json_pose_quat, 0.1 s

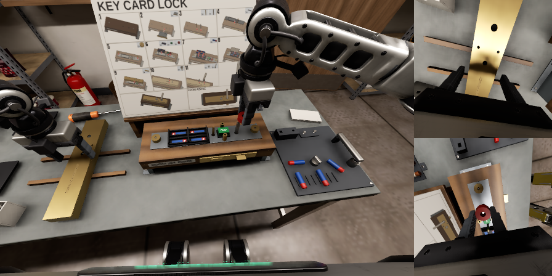R 419 -107 162, 0 0 -100, -99 -10 0, 32. L 369 380 57, 0 0 -100, 10 -99 0, 80. Base. Head -1 53. Camera 114 -1 468, 60 -1 -80, -2 -100 0
{"right": {"position": [0.419, -0.107, 0.162], "rotation": [0.000, 0.743, -0.669, 0.002], "gripper": 0.032}, "left": {"position": [0.369, 0.380, 0.057], "rotation": [0.001, -0.999, -0.052, 0.001], "gripper": 0.080}, "base": [0.000, 0.000, 0.000], "head": [-0.022, 0.922]}

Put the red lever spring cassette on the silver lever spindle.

{"right": {"position": [0.419, -0.097, 0.156], "rotation": [-0.001, 0.743, -0.670, 0.002], "gripper": 0.000}}
